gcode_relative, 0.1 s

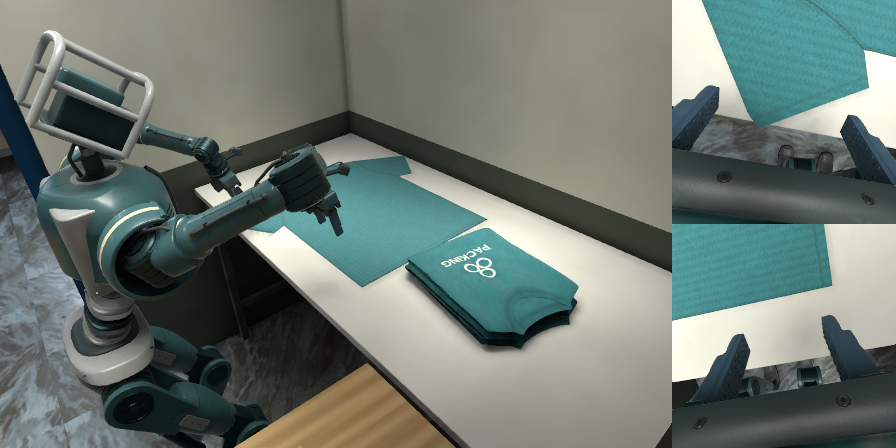R 485 -143 978, 25 1 -97, 0 -100 -1, 66. L 426 291 897, 34 0 -94, -1 -100 0, 110. Base. Camera -66 -1036 1640, 46 71 -53, 81 -58 -9

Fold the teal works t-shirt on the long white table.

T1 G91 G1 X9.5 Y-5.6 Z-16.2 A0.0 B-1.0 C-0.2 S63.5
